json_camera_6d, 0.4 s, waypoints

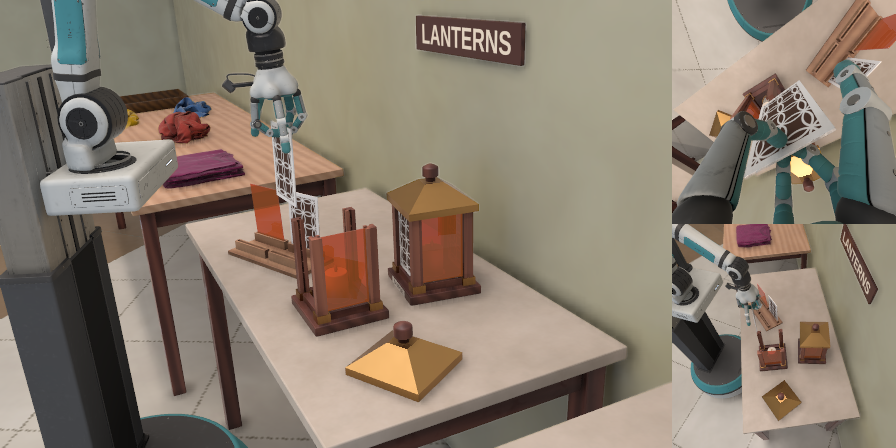R -116 -190 1443, 13 91 39, 88 -29 38, 1, tips 0 -8 132, 89 -29 145, 6 7 133, -6 7 134, -89 -29 145. Base. Camera 730, -7 -93 -36
{"arm": {"position": [-0.116, -0.190, 1.443], "rotation": [-0.454, -0.297, 0.840, 0.881, -0.287, 0.375], "gripper": 0.001, "thumb": [0.000, -0.008, 0.132], "index": [0.089, -0.029, 0.145], "middle": [0.006, 0.007, 0.133], "ring": [-0.006, 0.007, 0.134], "little": [-0.089, -0.029, 0.145]}, "base": [0.000, 0.000, 0.000]}

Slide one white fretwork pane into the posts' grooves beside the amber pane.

{"arm": {"position": [-0.079, -0.163, 1.371], "rotation": [-0.364, -0.309, 0.879, 0.919, -0.273, 0.285], "gripper": 0.000, "thumb": [0.000, 0.004, 0.122], "index": [0.089, -0.029, 0.145], "middle": [-0.003, -0.005, 0.122], "ring": [0.003, -0.005, 0.121], "little": [-0.089, -0.029, 0.145]}, "base": [0.000, 0.000, 0.000]}
